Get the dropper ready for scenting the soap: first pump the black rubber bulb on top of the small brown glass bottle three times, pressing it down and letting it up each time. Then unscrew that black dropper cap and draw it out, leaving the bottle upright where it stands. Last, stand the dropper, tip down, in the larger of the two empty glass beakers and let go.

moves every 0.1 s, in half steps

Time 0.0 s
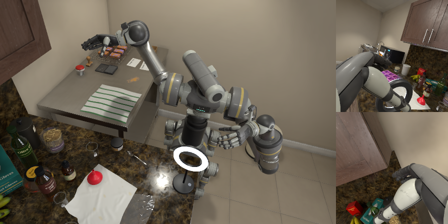C543 R432616459448541425416493554081t513490603i518589604m503590605r489590602l476588586e472641547 L567659394409539515529534589081t513510603i518411604m503411605r489410602l476412586e648723405

hold
Rt506503501i500503499m500501500
Rt531522501i501508497m500508499r500503499
Rt549548489i503521488m500521494r499511496l498504498
Rt542569472i504526481m500528489r497523487l495508494
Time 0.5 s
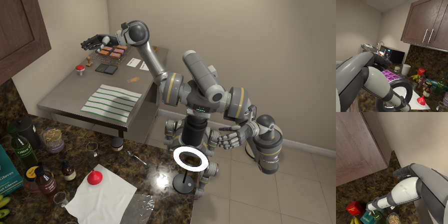C543 R432616459448541425416493554077t544509604i519598600m503599604r489594601l476588585e472641547 L567659394409539515529534589081t513510603i518411604m503411605r489410602l476412586e647723405

Rt509574461i504523481m500525486r496526483l492513488
Rt488553469i502512488m500518487l492512488
Ri501504496m501508493l495506494
Rt490508496i499499501m500501499r500503497l498502497
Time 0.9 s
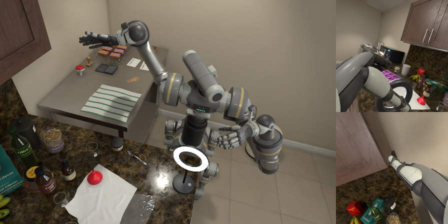C543 R432616459448541425416493554029t556580566i522618585m503626589r486619585l469599577e472641547 L567659394409539515529534589081t513510603i518411604m503411605r489410602l476412586e647723405

Rt495495505i494480515m500477514r500492507l499499501
Rt493483510i492451523m499439513r502454517l501481510
Rt485471509i494433517m501418484r505422498l509448505
Rt476464500i498447506m502437461r506428464l513438480
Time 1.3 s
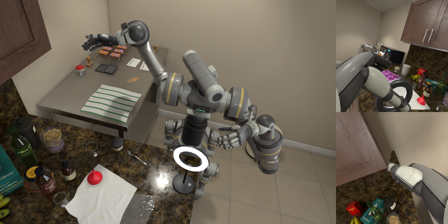C543 R432616459448541425416493554000t545574572i515586605m503582605r487591600l469587585e472641547 L567659394409539515529534589081t513510603i518411604m503411605r489410602l476412586e647723405

Rt477469495i500471498m502472462r504461456l510456465
Rl506485469
Rt493492498i500496499r500499492l503499486
Rt496497498r500500497
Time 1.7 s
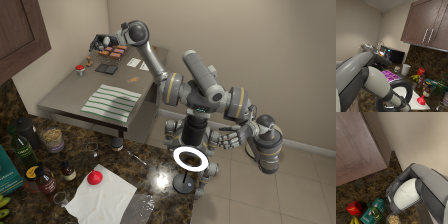C543 R432616459448541425416493554000t520539569i514545606m505536563r492534557l481532552e472641547 L567659394409539515529534589081t513510603i518411604m503411605r489410602l476412586e648723405

R499500498t498498498i500496499
R499500494501500502500i500498499l500500499
R496502486504500502500i500497499
R492504474505500504500i500499500
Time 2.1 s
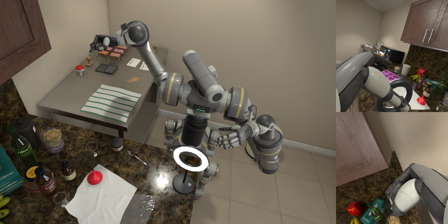C543 R431616457447541426416491554000t518537567i515540604m505536563r492534555l481532550e472641546 L567659394409539515529535589081t513510603i518411604m503411605r489410602l476412586e648723405

R489506465506500503500e485488474
R486510455507500505500e480486465
R484516445509500508500e480484458
R483520438512500509500e479484452
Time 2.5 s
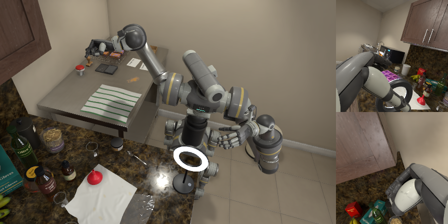C543 R429618448445543428417484554000t518537567i514540605m505536563r492534555l481532550e468637538 L567659394409539514529535589081t513510603i518411604m503411605r489410602l476412586e648723405

R481526430512500509500e475484445
R479532424512498509500e472486440
R479540420513496511500e470490436
R477550416516496512500e470496432
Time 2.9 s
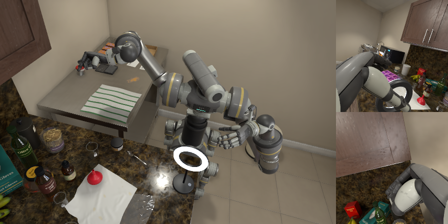C543 R424625432443546432418473550000t518537567i514540605m505536563r492534555l481532550e463634525 L567659394409539514529535589081t513510603i518411604m503411605r489410602l476412586e648723406

R476558415515496510500e468502428
R479566415515496510500e468510428
R479574420513494511500e468516428
R481582423515494510500e467522431
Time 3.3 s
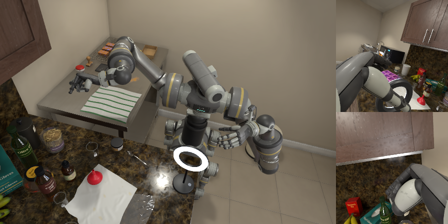C543 R420640413441549436419461544000t518537567i514540605m505536563r492534555l481532550e456636509 L567659394409539515529534589081t513510603i518411604m503411605r489410602l476412586e647723405

R481586428514494508500e469526435
R481592435514492508500e471532438
R483594443513492506500e472538444
R485594451511494507500e474540451
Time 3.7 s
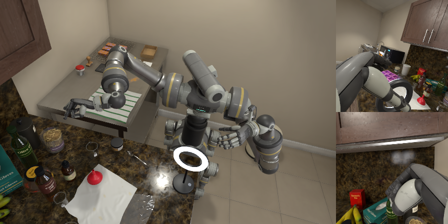C543 R416657400441552438420453536000t518537567i514540605m505536563r492534555l481532550e450642495 L567659394409539514529534589081t513510603i518411604m503411605r489410602l476412586e648723405

R488594459510494506500e477542456
R488590468512494505500e481540463
R489584474510494506500e482540469
R492576479509494504500e483540475
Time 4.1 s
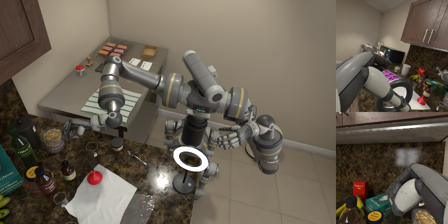C543 R413680391441555440421445528000t518537567i514540605m505536563r492534555l481532550e446651486 L567659394409539515529534589081t513510603i518411604m503411605r489410602l476412586e647723405

R495568487508494502500e487532482
R495560491505496501500e491526484
R496550493504498502500e492524486
R497538495504498502500e492522491
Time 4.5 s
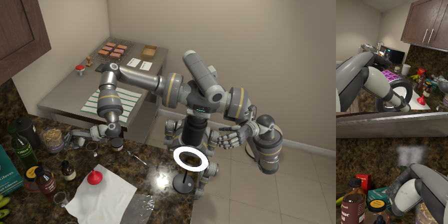C543 R412693388442557441421443523000t518537567i514540605m505536563r492534555l481532550e443657482 L567659394409539515529534589081t513510603i518411604m503411605r489410602l476412586e647723405

R499524498503498501500
R500512500
hold
hold
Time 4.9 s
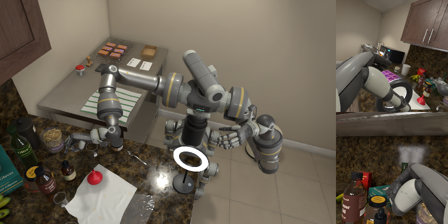C543 R412697388442557442421442521000t518537567i514540605m505536563r492534555l481532550e443659482 L567659394409539515529535589081t513510603i518411604m503411605r489410602l476412586e648723406

hold
hold
R491516492
R482534485
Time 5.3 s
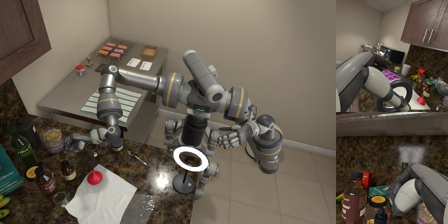C543 R411698387442557442421442521000t518537567i514540605m505536563r492534555l481532550e443659481 L567659394409539515529535589081t513510603i518411604m503411605r489410602l476412586e648723406

R485540486
R492536493
R497528499
R500522500
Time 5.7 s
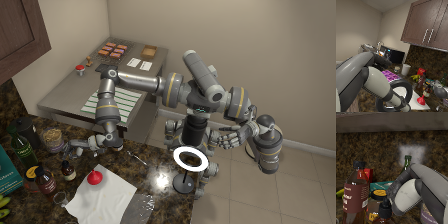C543 R409706386442557442421442521000t518537567i514540605m505536563r492534555l481532550e443662477 L567659394409539515529535589081t513510603i518411604m503411605r489410602l476412586e648723405

R499516498
R499512498
R500508500
R500502500
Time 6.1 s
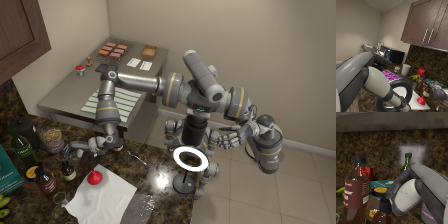C543 R409708385442557441421442521000t518537567i514541605m505536563r492534555l481532550e443663476 L567659394409539515529535589081t513510603i518411604m503411605r489410602l476412586e648723406

R500488500
R500476500
R500482500i500499500
hold
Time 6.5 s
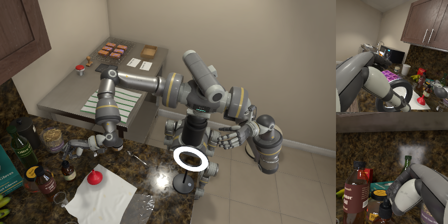C543 R409705385442557442421442521000t518537567i514541605m505536563r492534555l481532550e443662477 L567659394409539515529534589081t513510603i518411604m503411605r489410602l476412586e648723406

R500510500
R500520500
R500518500
R500512500
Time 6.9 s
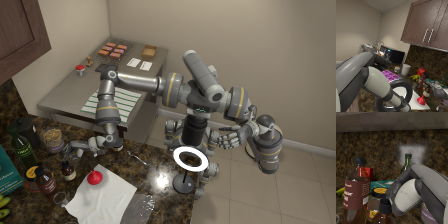C543 R409707386442557442421442521000t518537567i514540604m505536563r492534555l481532550e443663476 L567659394409539515529534589081t513510603i518411604m503411605r489410602l476412586e648723406

hold
R497502499
R497488499
R500476500
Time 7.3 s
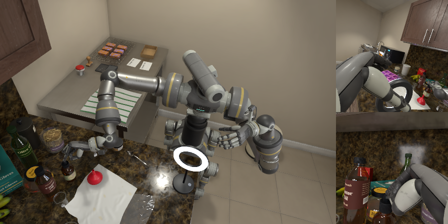C543 R409707385442557442421442521000t518537567i514540604m505536563r492534555l481532550e443663477 L567660394409539515529534589081t513510603i518411604m503411605r489410602l476412586e648723406

R500482500i500501500
R500494500
R500510500
R500520500
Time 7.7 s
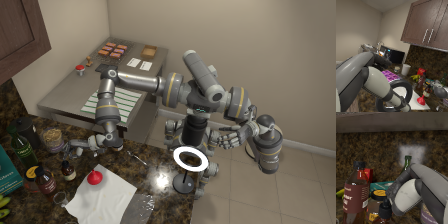C543 R409705386442557442421442521000t518537567i515539604m505536563r492534555l481532550e443662477 L567659394409539515529535589081t513510603i518411604m503411605r489410602l476412586e648723406

R500518500i500501501
R500512500
Ri500502500
Ri499500500
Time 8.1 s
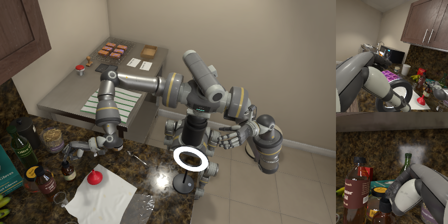C543 R409708386442557442421442521000t518537567i515540604m505536563r492534555l481532550e443663476 L567659394409539515529535589081t513510603i518411604m503411605r489410602l476412586e648723406

R497490499
R497474499i500499500
R500464500
R502462499e503482510
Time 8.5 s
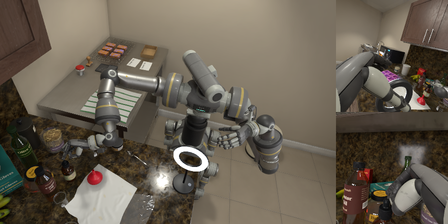C543 R409703385442557442421442521000t518537567i514540605m505536563r492534555l481532550e443662478 L567659394409539515529534589081t513510603i518411604m503411605r489410602l476412586e648723405

R500476500
hold
hold
R500500500
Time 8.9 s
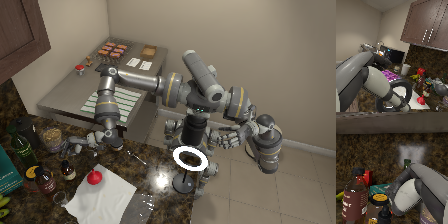C543 R409700385442557442421442521000t518537567i515540605m505536563r492534555l481532550e443660479 L567659394409539515529534589081t513510603i518411604m503411605r489410602l476412586e647723405

Ri500501500
Rt499500507i499508502m500500503r500500501
Rt498493525i499522504m499504518r500499511l500499505
Rt496472536i500537503m498523536r499506532l500501523
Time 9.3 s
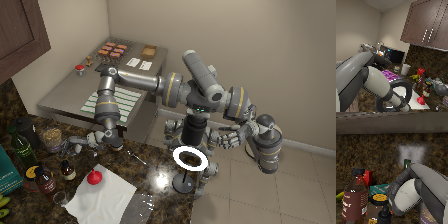C543 R409700386442557442421442521000t517537576i514547606m505536569r492533558l481532551e443660479 L567659394409539515529535589081t513510603i518411604m503411605r489410602l476412586e647723405

Rt496457528i502541498m499544537r497537545l498521539
Rt497461512i502526497m499544523r497552535l494546533
Rt498476500i502516496m500532506r499544514l495550513
Rt499489498i502508498m500515500r500525499l498535496
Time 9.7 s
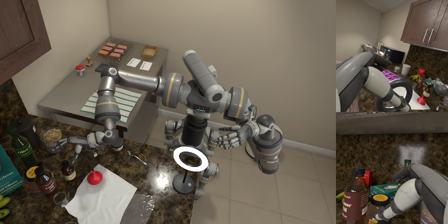C543 R409700386442557442421442521077t513494604i516585606m503583606r489579604l476571592e443660479 L567659394409539515529534589081t513510603i518411604m503411605r489410602l476412586e647723405

Rr501511498l501514495
Rm500503500r500506499l501505498
Rl500503499
hold
hold
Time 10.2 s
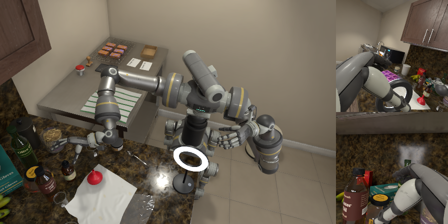C543 R409700386442557442421442521081t512489603i517589604m503590605r489590602l477586587e443660479 L567659394409539515529534589081t513510603i518411604m503411605r489410602l476412586e647723405

R499500498507502492500t500508502i500495502m500498500r500498500l500498501
R499500498513506483500t500511502i500491502m500494500r500494500l500495502
R498498497519508477500t500513501i500489501m500491500r500491500l500493503
R498500497522508474500t500512500i500489500m500489500r500490500l500493503
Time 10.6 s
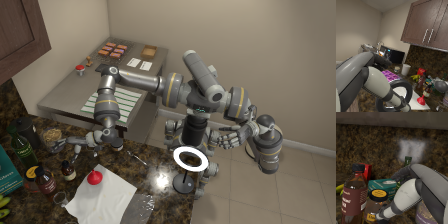C543 R409700385447568449416449520070t512499605i517580606m503584605r489584602l477579590e444658478 L567659394409539515529535589081t513510603i518411604m503411605r489410602l476412586e647723405

R498500497521508472500t500510500i500491500m500489500r500490500l500493502
R498500497521508472500t500509500i500491500m500489500r500490500l500495501
R497500495521508472500t500505500i500492500m500489500r500489500l500496500
R497502495522508474500t500504500i501498500m500495500r500496500l499500499
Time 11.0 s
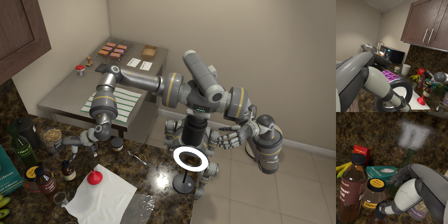C543 R409701385461585464408465518046t512511605i517569606m504570606r490571602l478569593e446655474 L567659394409539515529535589081t513510603i518411604m503411605r489410602l476412586e648723405

R497502495522508474500i501497500m500496500r500496500l499502499
R496500498521508472500t500503500m500499500r500497500l499500498
R496500498521510472500t501508499i500495499m500498499
R495502496520510475500t500500499i500499500m500499500l499504498
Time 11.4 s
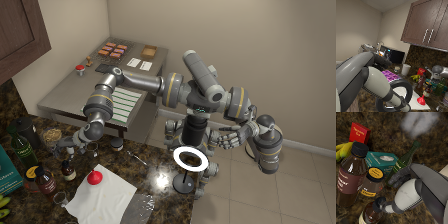C543 R408702385478596481404481520039t513515605i518565606m504567605r490566603l477567592e450653467 L567659394409539515529534589081t513510603i518411604m503411605r489410602l476412586e648723405

R497502495520508475500t500498500l500500499
R497504495519508473500i500501500l500499500
R498506497517506477500
R498514497513504483500t500502500i500497500m500498500r500498500l500498500
